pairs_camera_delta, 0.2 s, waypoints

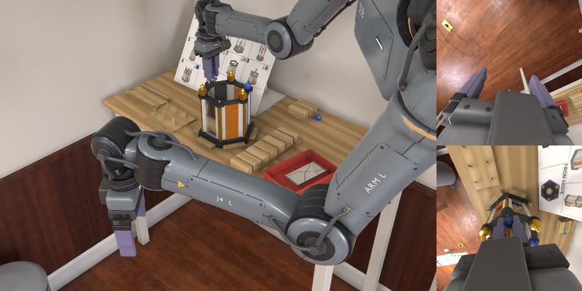R -22 -234 1557, 3 81 59, 71 -43 56, 19. L -165 163 929, 2 81 58, 5 -58 81, 94. Base. Camera 917, -3 -81 -58

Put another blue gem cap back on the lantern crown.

R: position x=-7 y=+2 z=+3 rotation rx=-0.2 ry=-0.2 rz=+0.1 grip=-19 | L: position x=+1 y=+0 z=+0 rotation rx=+0.0 ry=+0.1 rz=-0.1 | base forward=+0 left=+0 turn_left=+0.0
